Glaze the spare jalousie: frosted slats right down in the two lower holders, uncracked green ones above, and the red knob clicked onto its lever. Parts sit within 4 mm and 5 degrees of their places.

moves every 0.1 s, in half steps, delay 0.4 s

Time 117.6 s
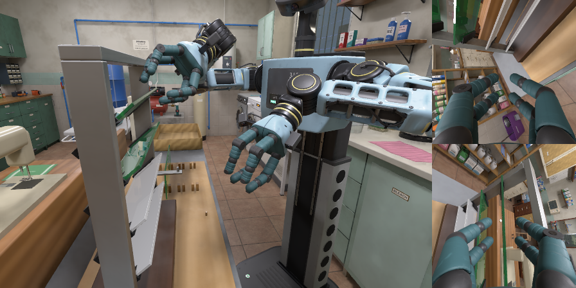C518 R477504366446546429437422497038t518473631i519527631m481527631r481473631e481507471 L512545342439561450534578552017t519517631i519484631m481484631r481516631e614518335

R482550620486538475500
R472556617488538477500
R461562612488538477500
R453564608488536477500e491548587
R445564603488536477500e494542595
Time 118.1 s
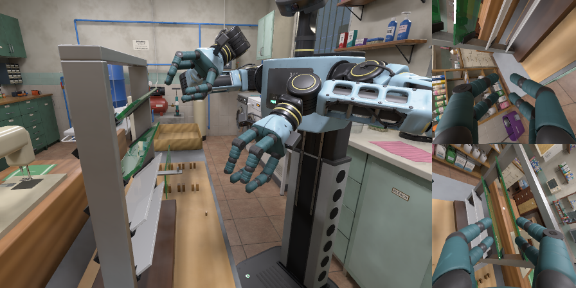C518 R479510389438547437429433520038t518473631i519527631m481527631r481473631e476514483 L512545342439561450534578552017t519517631i519484631m481484631r481516631e614517335

R438566600488536479500
R434566596488534479500
R430566594488534479500
R430566592488532479500
R430566592488532481500e526516598
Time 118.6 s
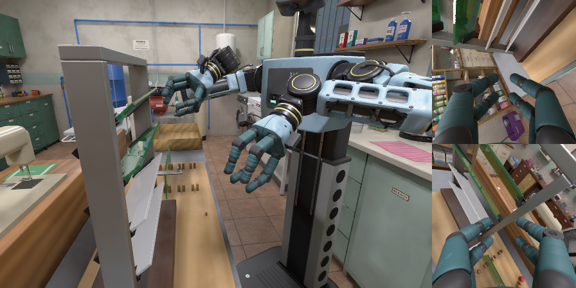C518 R468524413431553450427449546039t518473631i519527631m481527631r481473631e475525503 L512545342439561450534578552017t519517631i519484631m481484631r481516631e614518335

R432566592488532481500e530506596
R434566592488532481500e534500589
R436566592488534481500e535494583
R438568592488534481500e535488577
R438568592488532481500
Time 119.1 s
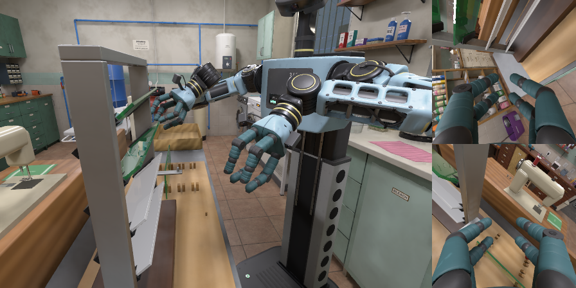C518 R452539433429560462435466568039t518473631i519527631m481527631r481473631e480531526 L512545342439561450534578552017t519517631i519484631m481484631r481516631e614518335

R440568593488532481500
R440570591488532481500
R441574589486532481500
R443578585488530481500
R445582581488528483500
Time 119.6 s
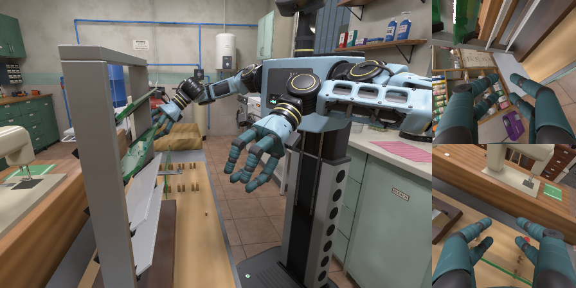C518 R438555454431567473450483585039t518473631i519527631m481527631r481473631e489528544 L512545342439561450534578552017t519517631i519484631m481484631r481516631e614518335

R446586569491524485500
R450586552493520489500
R463572531495512492500
R477554514
R490528503500502500500
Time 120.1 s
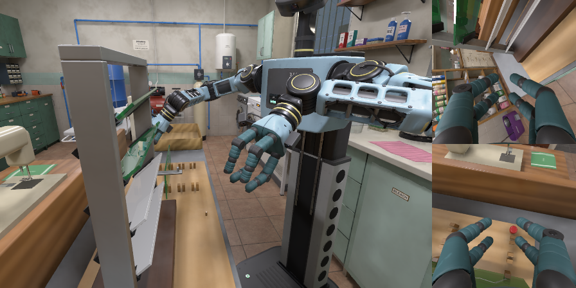C518 R424574473436575482470497595039t518473631i519527631m481527631r481473631e494525551 L512545342439561450534578552017t519517631i519484631m481484631r481516631e614518335

hold
hold
hold
hold
hold
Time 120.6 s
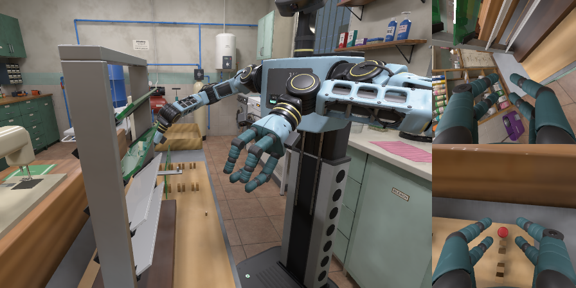C518 R419585478438577484475500597039t518473631i519527631m481527631r481473631e494529550 L512545342439561450534578552017t519517631i519484631m481484631r481516631e613518335

R504498498
R504498496
hold
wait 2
R496512500e496500494
R490528499
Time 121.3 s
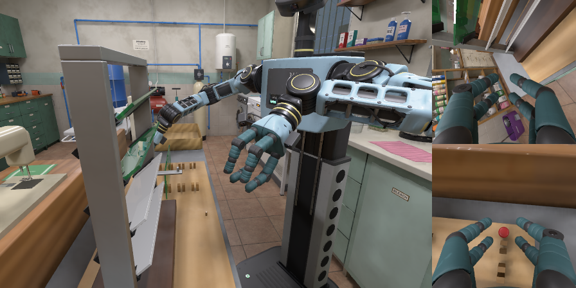C518 R419585477438577484475500597039t518473631i519527631m481527631r481473631e494530549 L512545342439561450534578552017t519517631i519484631m481484631r481516631e613518335

R484546497
R482554496
R482550496
R488540497
R494524499
hold
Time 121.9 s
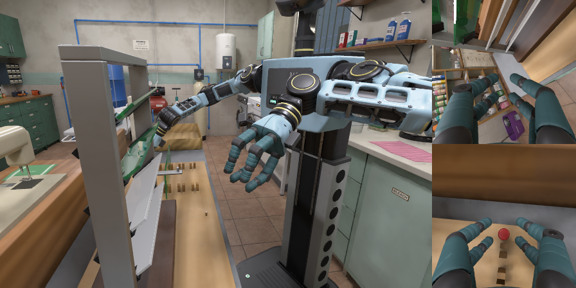C518 R417591476438577484475500597039t518473631i519527631m481527631r481473631e493533546 L512545342439561450534578552017t519517631i519484631m481484631r481516631e614518335

hold
hold
Rm500493500r500507500
Rm500485498r500515498
Rm500480494r500520494
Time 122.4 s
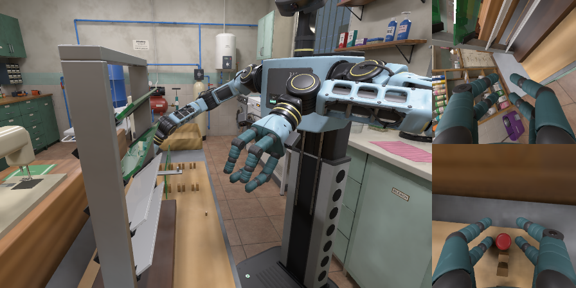C518 R414597476438577484475500597039t518473631i519527631m481527631r481473631e493536544 L512545342439561450534578552017t519517631i519484631m481484631r481516631e614518335

Rm500480493r500520493
Rm500481492r500519492
Rm500481492r500519492
hold
hold
hold
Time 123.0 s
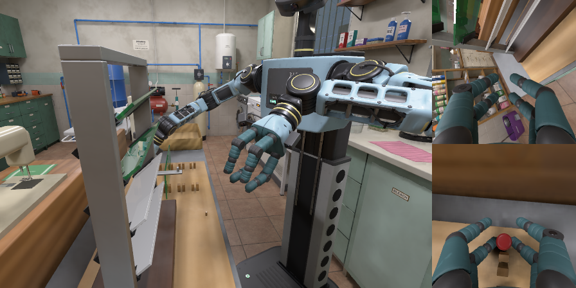C518 R414597476438577484475500597039t518473631i519527631m481516629r481484630e493536544 L512545342439561450534578552017t519517631i519484631m481484631r481516631e614518335

R502482502
R504462500
R511434489500498500500
R520414476500496500500
R536404457500492500500
R553408439500488500500
